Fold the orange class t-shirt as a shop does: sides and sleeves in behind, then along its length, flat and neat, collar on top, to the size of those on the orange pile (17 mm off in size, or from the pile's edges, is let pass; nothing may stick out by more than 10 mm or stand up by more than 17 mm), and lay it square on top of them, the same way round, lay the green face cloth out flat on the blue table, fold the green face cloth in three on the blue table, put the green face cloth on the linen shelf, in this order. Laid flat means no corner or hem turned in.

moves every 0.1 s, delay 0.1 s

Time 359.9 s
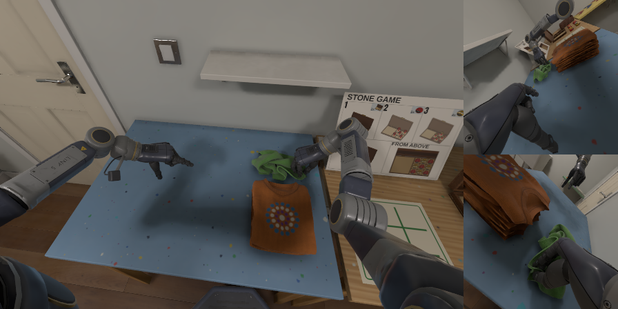C550 R564662366500600500400500497003t514533625i525549625m506552626r490543556l478542551e566611300 L448641353527596507407528474071t515512623i515394623m506457574r490460566l479461560e381586276

R496509484503500499500
R493513473504500499500
R490518464505500499500i497492497
R489523459504499499500
R489527457503499499500
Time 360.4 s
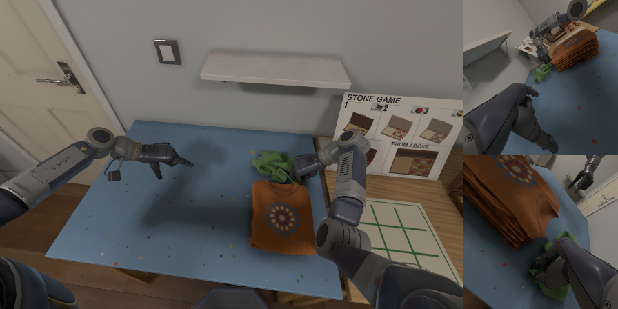C550 R561663356503599513400503498001t508532625i522544623m506551625r490543556l478542551e559625285 L449641353527596507407528475071t515512623i515394623m506457574r490460566l479461560e381586277

R489531456503499500500
R489535456502500500500
R489539454501500500500
R502501500500500500500
Rt518527494i503510505
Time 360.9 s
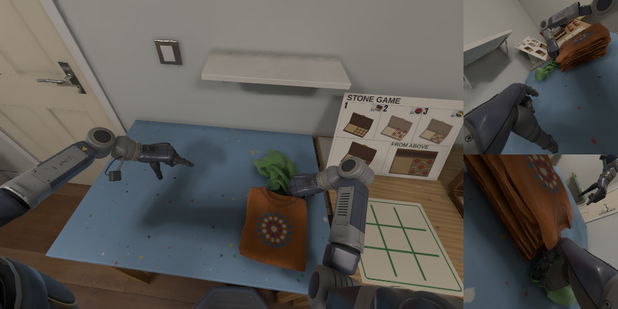C550 R557664344507597525400507498000t499532624i519535619m506547622r490543556l478542551e555633269 L449641354527596507407528475071t515512623i515394623m506457574r490460566l479461560e382586278

Ri502506503 L502500502
Ri501502501
hold
hold
hold
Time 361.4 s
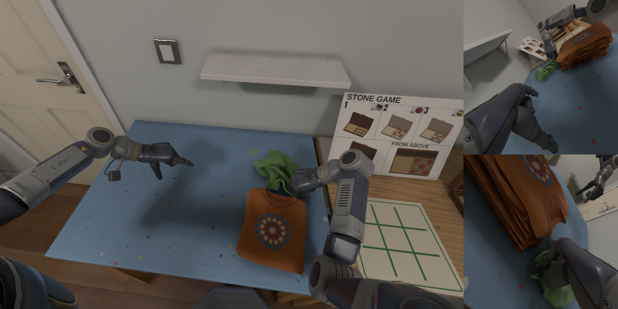C550 R557663346505597524400506498000t502533624i521538621m506549623r490543556l478542551e555632271 L448641353527596507407528474071t515512623i515394623m506457574r490460566l479461560e381586276

hold
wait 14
L501499499
R501501499e500496500 L501496499e501496501
R501494499e500489500 L501489499e501490501
R500485499e500482500 L501482499e501483501
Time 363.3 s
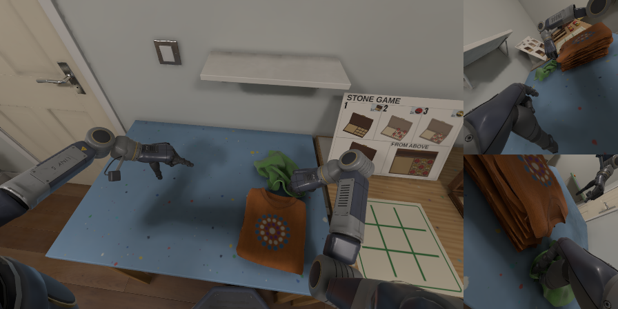C550 R557665345505597523400506498000t502534624i521540622m506550624r490543556l478542551e555632270 L448641353527596507407528474071t515512623i515394623m506457574r490460566l479461560e381586276

R500477499t514518496i501503501m500494498e500479501 L501476499e500478501
R500473498t513513498i501504502m500495499e500478502 L500473499e500476502
R500474499e500478502 L500475499e500478501
R500477500t511514497e501478502 L500478499e500479501
R501480499e501479501 L501480499e501480501
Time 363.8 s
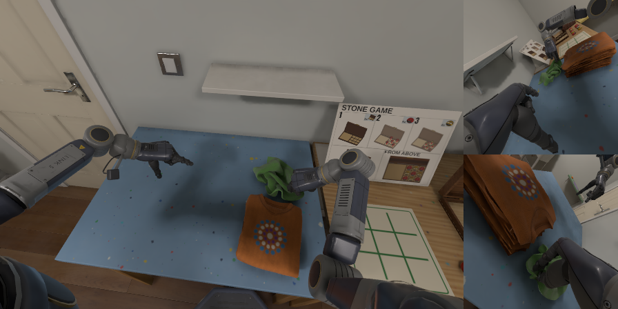C550 R557663345505597523400506498000t506535625i522544624m507552626r490543556l478542551e555632271 L448640353527596507407528474071t515512623i515394623m506457574r490460566l479461560e380585276

R501480499r499500501e500479501 L501480499e501480501
R501479499e500479501 L501480498e501480501
R500480499e500479501 L501480498e501480501
R500482499e500479500 L500482499e501481502
R500487499e500481499 L500487499e502485502
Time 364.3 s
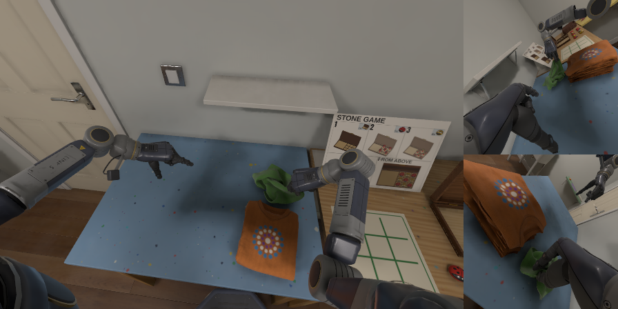C550 R557664345505597523400506498000t506535625i522544624m507552626r490543557l478542551e555632270 L448641353527596507407528474071t515512623i515394623m506457574r490460566l479461560e380585276

L501494499
hold
hold
hold
hold
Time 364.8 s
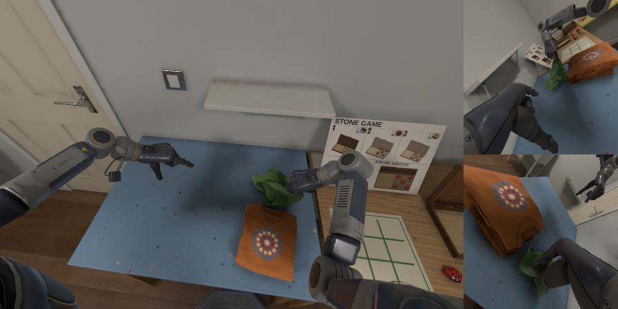C550 R557665345505597523400506498000t506535625i522544624m507552626r490543557l478542551e555632270 L448642353527596507407528474071t515512623i515394623m506457574r490460566l479461560e381586276

hold
hold
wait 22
R503495504497503502500
R504490511494505503500t509514497i500499500m499492497
R506484517492508504500r500500499
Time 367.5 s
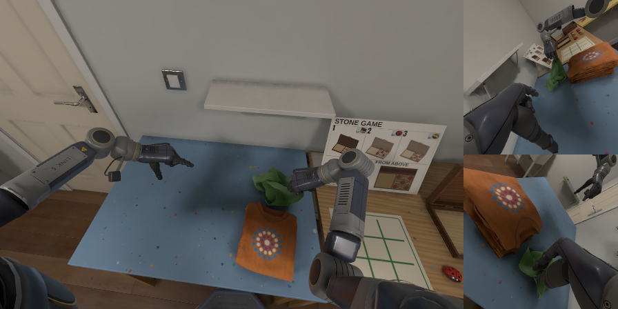C550 R558663348504598519400503502000t506535624i523545624m507553627r490543557l478542551e556630274 L448642353527596507407528474071t515512623i515394623m506457574r490460566l479461560e381586276

R507480519490510505500
R507477519490510505500t509514497m498491496
R507476516492510505500
R506475512495510505500
R505474508497509506500i499497499
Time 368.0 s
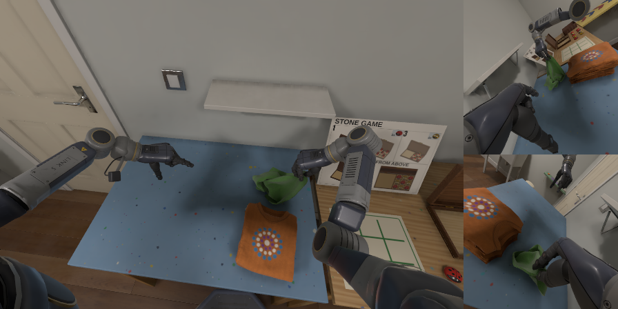C550 R561651357496600502402495521000t507536625i523546624m507554628r490543556l478542551e559622288 L448642352527596507407528474071t515512623i515394623m506457574r490460566l479461560e381586275

R504472505500509506500
R503471503501509506500t509514497m499490495
R502469502502510505500
R503467502503510505500
R503466501503509506500m498489495
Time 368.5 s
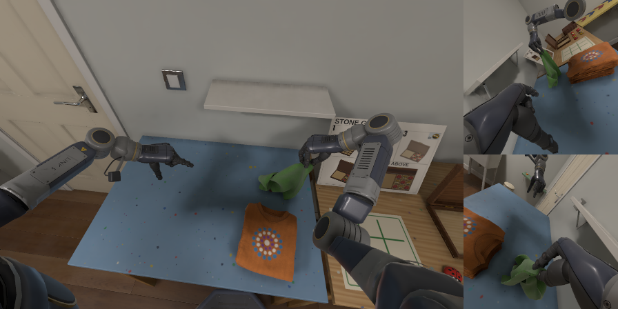C550 R562635359486599506409485538000t507537625i524546624m508554628r490543556l478542551e559619291 L448642352527596507407528474071t515512623i515394623m506457574r490460566l479461560e381586276

R503466500503509506500
R502466500503509505500t509516495i498496498m498488494
R502465500502508505500t509518495i498495498m499487494
R503466500502507504500t510520493i498494497m499486493e509494506
R503467500502507504500t510521493i497493497m498485493e515495502
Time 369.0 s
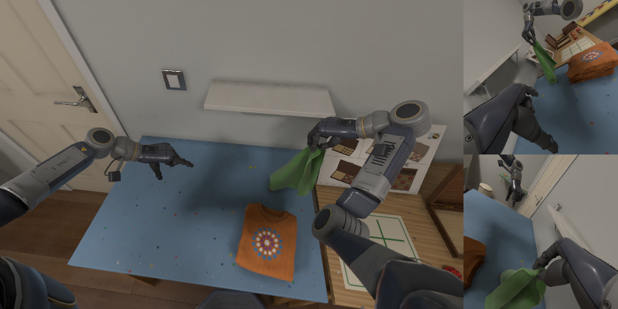C550 R563616360478597513418474550000t507538625i524546624m508554628r490543556l478542551e561617295 L448642353527596507407528474071t515512623i515394623m506457574r490460566l479461560e381586276

R503467499502506504500t510524492i497492497m497484492e517495501
R503467499503506503500t510524491m497483491e518493502
R504467499502506503500e519492502
R503467500502505503500e520490503
R503468500502504503500e521490502
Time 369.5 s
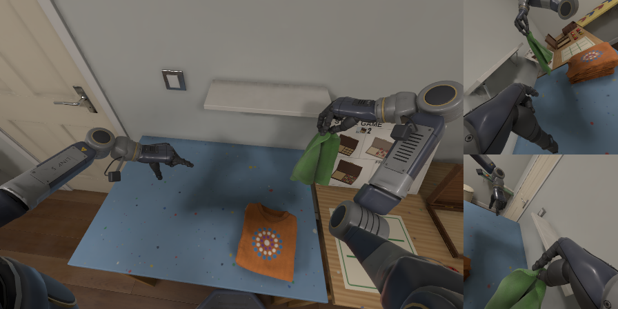C550 R564598361474595520426467558000t507538624i524544623m510554628r490543556l478542551e571613295 L448642353527596507407528474071t515512623i515394623m506457574r490460566l479461560e381586276

R503467499503504503500t509525491e522489502
R504467498503504503500e522487501
R504467498502504503500e522486501
R504467498503504503500e523485500
R505468497503503503500e524484499
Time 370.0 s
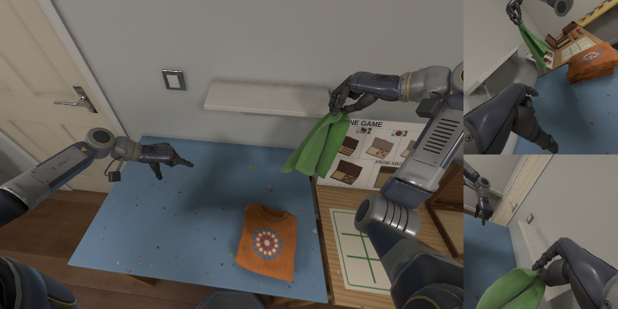C550 R566579361471592526432461562000t507538624i524544623m510554628r490543556l478542551e583606296 L448642353527596507407528474071t515512623i515394623m506457574r490460566l479461560e380586276

R505468497503503503500e521483500
R505467497503503503500e519482500
R505467496503502503500e518481500
R506468496503502503500e513482502
R506470496503502503500
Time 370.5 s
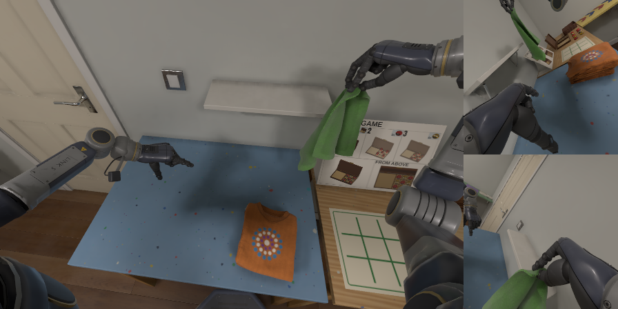C550 R568562360468589532437454563000t507538624i524544623m510554628r490543556l478542551e593596296 L448642353527596507407528474071t515512623i515394623m506457574r490460566l479461560e380586276

R505472496503502503500
R504478496
R503484497502501501500
R501491498
hold
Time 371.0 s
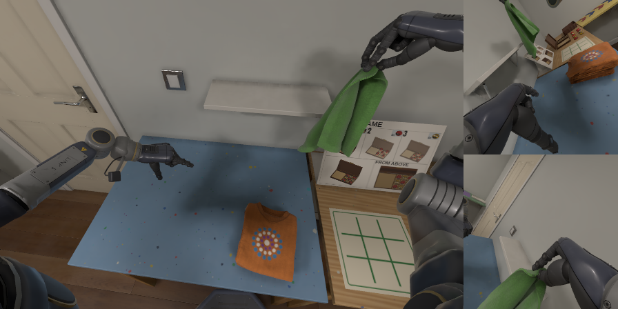C550 R570551359466587536440450563000t507538624i524544623m510554628r490543556l478542551e595590298 L448642353527596507407528474071t515512623i515394623m506457574r490460566l479461560e380586276

hold
hold
hold
hold
hold
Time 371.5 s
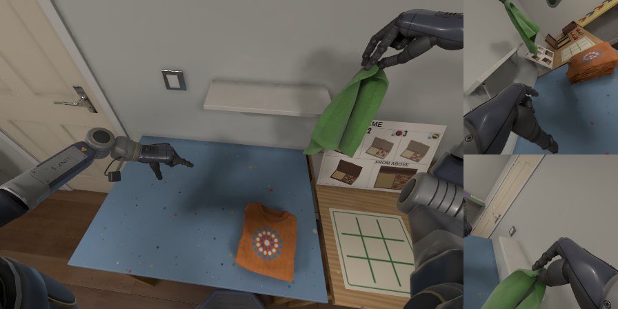C550 R570551359466587536440450563000t507538624i524544623m510554628r490543556l478542551e595590298 L448642353527596507407528474071t515512623i515394623m506457574r490460566l479461560e380586276

hold
hold
hold
hold
hold
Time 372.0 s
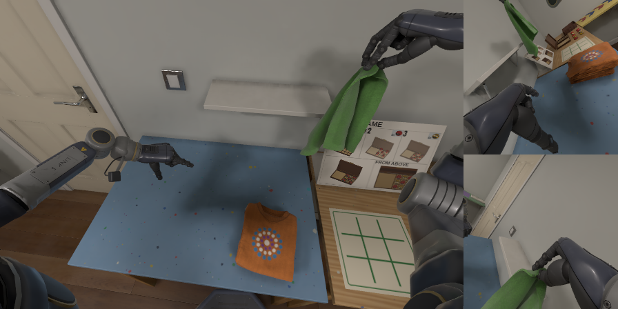C550 R570551359466587536440450563000t507538624i524544623m510554628r490543556l478542551e595590298 L448642353527596507407528474071t515512623i515394623m506457574r490460566l479461560e380586276

hold
hold
hold
hold
hold
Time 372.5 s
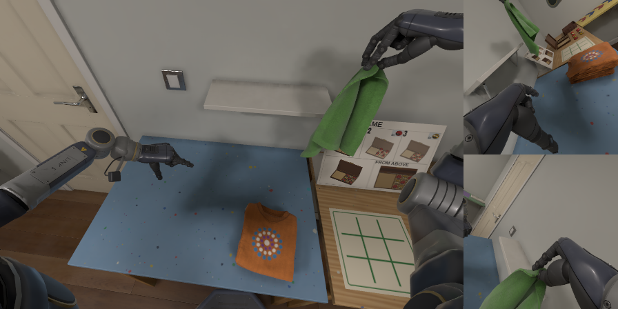C550 R570551359466587536440450563000t507538624i524544623m510554628r490543556l478542551e595590298 L448642353527596507407528474071t515512623i515394623m506457574r490460566l479461560e380586276

hold
hold
hold
hold
hold
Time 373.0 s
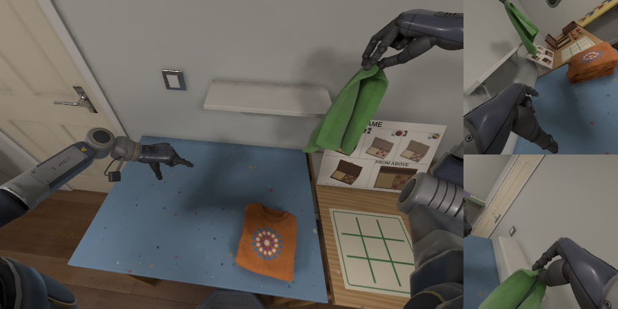C550 R570551359466587536440450563000t507538624i524544623m509554628r490543556l478542551e595590298 L448642353527596507407528474071t515512623i515394623m506457574r490460566l479461560e380586276

hold
hold
hold
hold
hold
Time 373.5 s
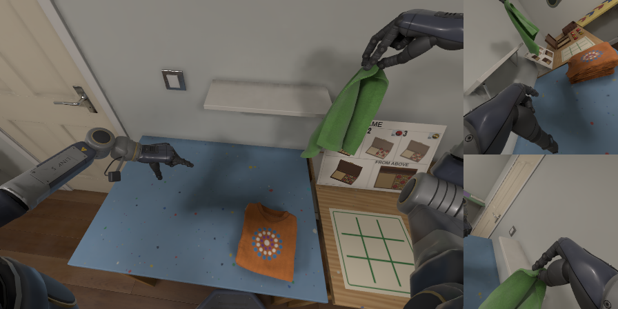C550 R570551359466587536440450563000t507538624i524544623m509554628r490543556l478542551e595590298 L448642353527596507407528474071t515512623i515394623m506457574r490460566l479461560e380586276

hold
hold
hold
hold
hold
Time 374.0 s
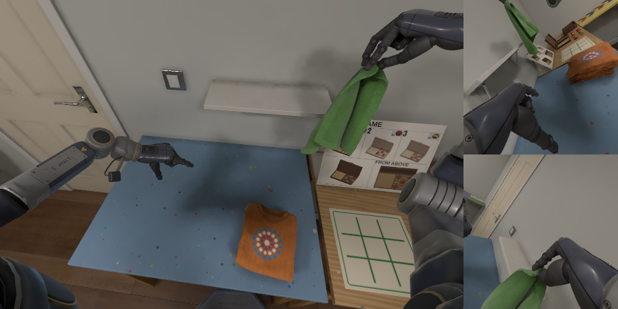C550 R570551359466587536440450563000t507538624i524544623m509554628r490543556l478542551e595590298 L448642353527596507407528474071t515512623i515394623m506457574r490460566l479461560e380586276

hold
hold
hold
hold
hold
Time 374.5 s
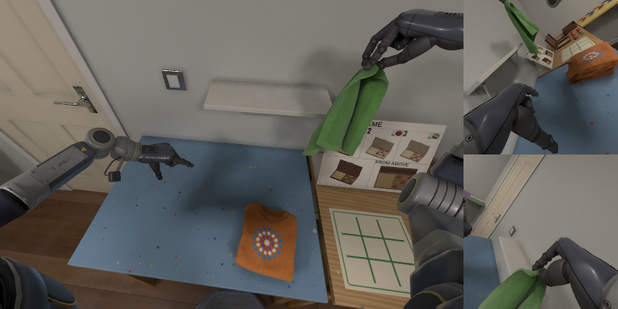C550 R570551359466587536440450563000t507538624i524544623m509554628r490543556l478542551e595590298 L448642353527596507407528474071t515512623i515394623m506457574r490460566l479461560e380586276

hold
hold
hold
hold
hold
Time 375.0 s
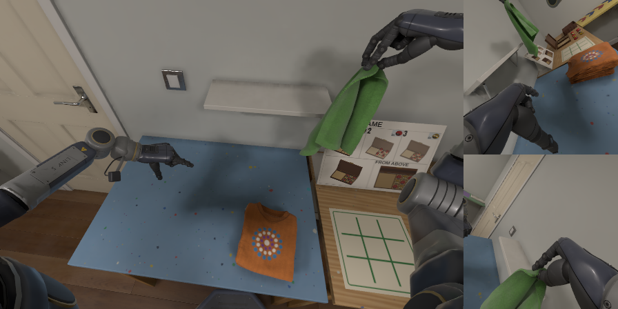C550 R570551359466587536440450563000t507538624i524544623m509554628r490543556l478542551e595590298 L448642353527596507407528474071t515512623i515394623m506457574r490460566l479461560e380586276

hold
hold
hold
hold
hold
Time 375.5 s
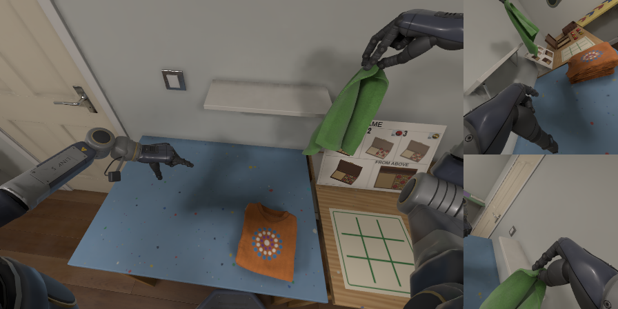C550 R570551359466587536440450563000t507538624i524544623m509554628r490543556l478542551e595590298 L448642353527596507407528474071t515512623i515394623m506457574r490460566l479461560e380586276

hold
hold
hold
hold
hold
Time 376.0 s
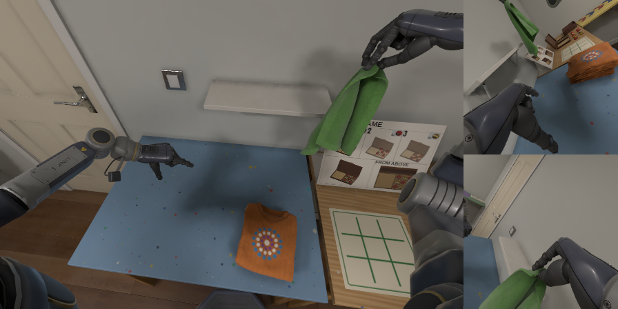C550 R570551359466587536440450563000t507538624i524544623m509554628r490543556l478542551e595590298 L448642353527596507407528474071t515512623i515394623m506457574r490460566l479461560e380586276

hold
hold
hold
hold
hold
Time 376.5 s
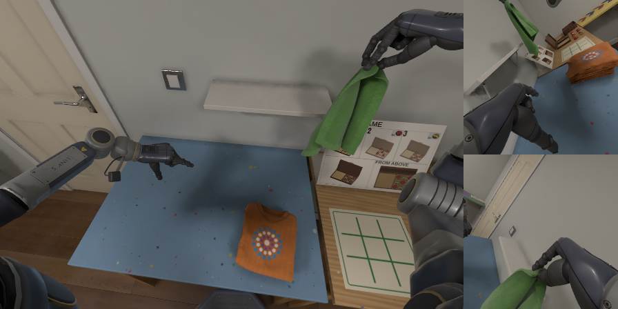C550 R570551359466587536440450563000t507538624i524544623m509554628r490543556l478542551e595590298 L448642353527596507407528474071t515512623i515394623m506457574r490460566l479461560e380586276

hold
hold
hold
hold
hold
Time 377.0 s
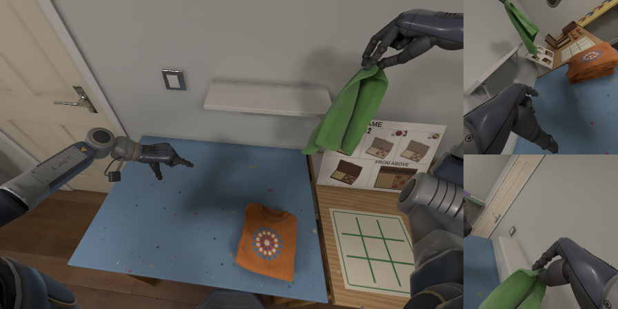C550 R570551359466587536440450563000t507538624i524544623m509554628r490543556l478542551e595590298 L448642353527596507407528474071t515512623i515394623m506457574r490460566l479461560e380586276

hold
hold
hold
hold
hold
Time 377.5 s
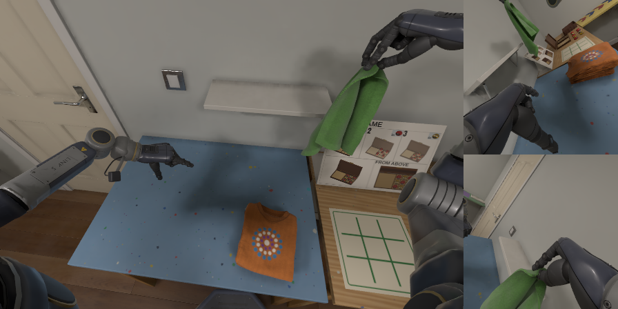C550 R570551359466587536440450563000t507538624i524544623m509554628r490543556l478542551e595590298 L448642353527596507407528474071t515512623i515394623m506457574r490460566l479461560e380586276

hold
hold
hold
hold
hold
hold
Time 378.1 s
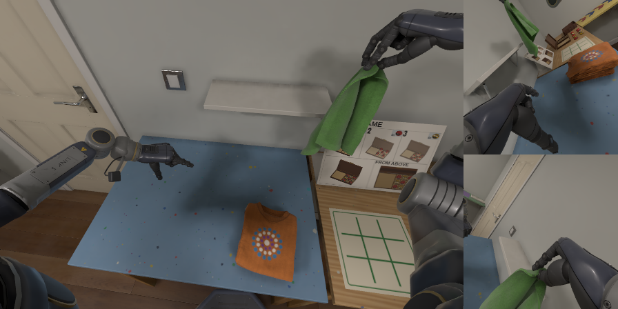C550 R570551359466587536440450563000t507538624i524544623m509554628r490543556l478542551e595590298 L448642353527596507407528474071t515512623i515394623m506457574r490460566l479461560e380586276

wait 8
Lt505497501i501499500m500500501
Lt534476501i503489496m499501515r500500505l500500501
Lt557446489i507474485m497471545r498491535l500500514
Lt554420469i509468477m497419544r494449554l492479540
Lt517411453i508476481m499398515r492404531l483437537
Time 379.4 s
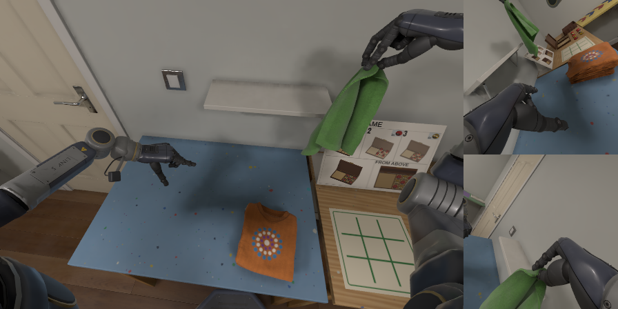C550 R570551359466587536440450563000t507538624i524544623m509554628r490543556l478542551e595590298 L448642353527596507407528474048t572465614i521373613m504431620r488452602l479460577e380586276

Lt486432461i505486487m501421487r493405497l479424514
Li503493493r499441477l487437487
Lt488488493m500489491l496474486
Lt492495498i501496496m500493493r501495495l501491492
Li500500499r500499498l501496496 B498499500
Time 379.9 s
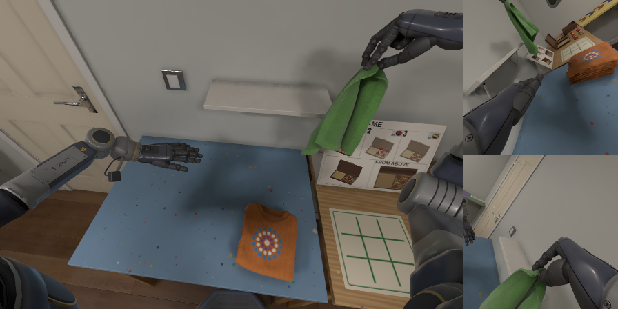C550 R570551359466587536440450563000t507538624i524544623m509554628r490543556l478542551e595590298 L448642353527596507407528474028t560398575i527359600m504350605r483355598l460381589e380586276

Li500500499r500499498 B490498498
Lt501500500r500500499 B478495496
Lt501501500i500496495 B466493495
B456491494
Rt509518494i498497498m496486493 Lt499500500 B448489492
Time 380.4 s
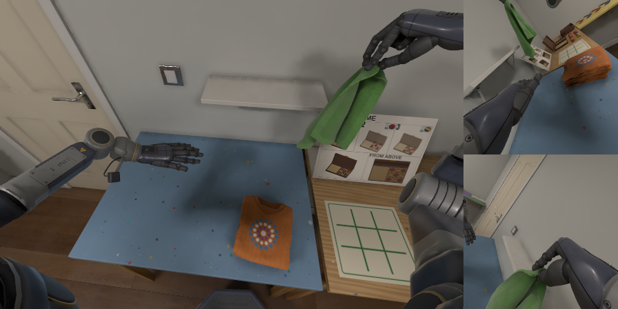C550 R570551358466587536440450563000t507538624i524544623m509554628r490543556l478542551e595590296 L448642351527596507407528474029t558397574i526360602m504347602r483356597l460377585e380585273

Rt509513497i499499500m496489495r500501499 Lt498499500i501496495 B442488490
B439488490
Lt498499500 B438488490
Lt500500501 B439487490
Rm499488494 Li500501500 B442488490
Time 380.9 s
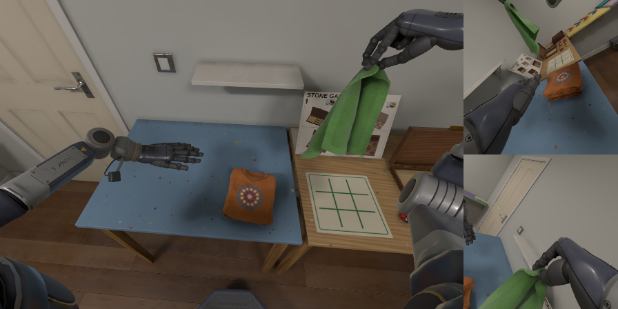C550 R570551359466587536440450563000t506538624i523544624m507554628r490543556l478542551e595590298 L448642353527596507407528475028t556396574i527359600m504347602r483356597l460377585e380586276

B447489492
Lt501500500i500497496 B455491493
R499500501 Lt499499499 B464492494
B474495496
Lt501500500 B486497498
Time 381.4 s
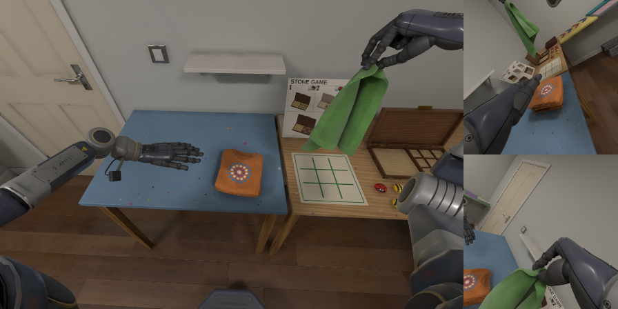C550 R570551360466586537440450563000t506538625i523544624m508554628r490543556l478542551e595590300 L448641354526596507407527475028t556396574i526360601m504347602r483356597l460377585e380586278

Lt501501500
hold
Lt499500500
Lt498499500
hold
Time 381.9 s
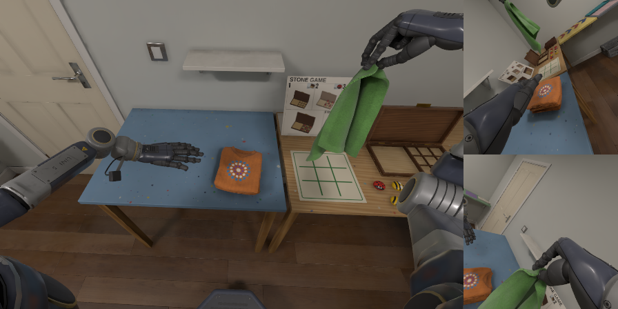C550 R570552359466587536440450563000t506538625i523544624m508554628r490543556l478542551e595590297 L448642352527596507407528474029t557397574i526359601m504347602r483356597l460377585e381586275

Lt499499500
Li500501500
Li500497496
hold
Lt501500500
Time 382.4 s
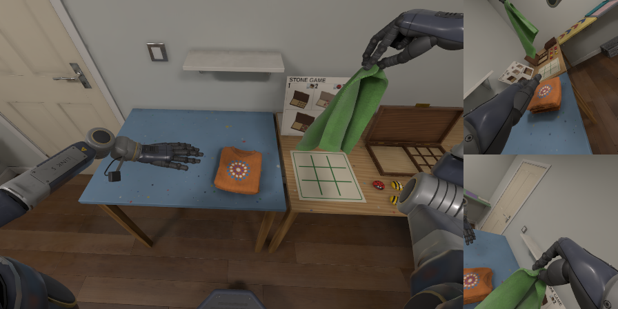C550 R570551359466587536440450563000t506538625i523544624m508554628r490543556l478542551e595590298 L448642353527596507407528474028t556396574i526360601m504347602r483356597l460377585e380586276

hold
Li501497496
Lt499500500i500501500
Li501497496
Lt499500500
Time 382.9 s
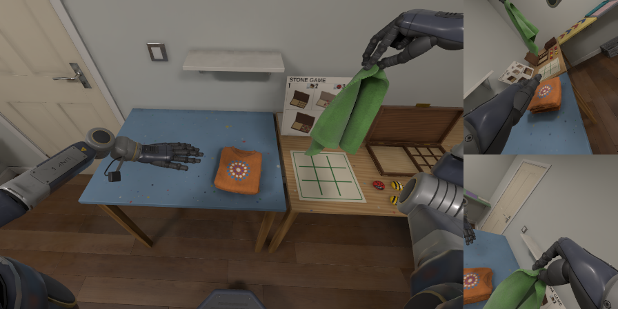C550 R570551359466587536440450563000t506538625i523544624m508554628r490543556l478542551e595590298 L448642353527596507407528474027t556396574i526361603m504347602r483356597l460377585e380586276

hold
hold
Li500501500
Li500497496
hold
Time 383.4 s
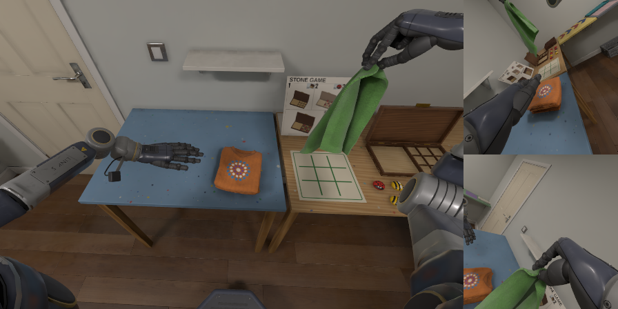C550 R570551359466587536440450563000t506538625i523544624m508554628r490543556l478542551e595590298 L448642353527596507407528474027t556396574i526361603m504347602r483356597l460377585e380586276

hold
hold
Li500501500
Li500497496
hold
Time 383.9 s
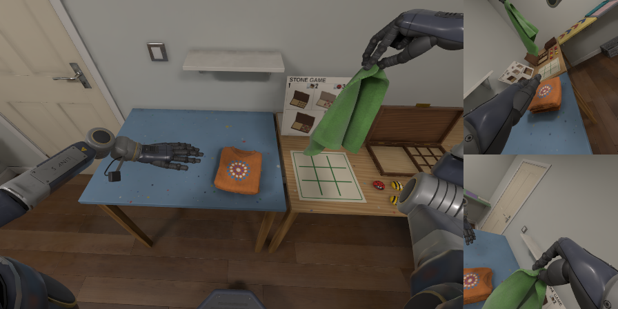C550 R570551359466587536440450563000t506538625i523544624m508554628r490543556l478542551e595590298 L448642353527596507407528474027t556396574i526361602m504347602r483356597l460377585e380586276

hold
hold
hold
Li500501500
Li501498497
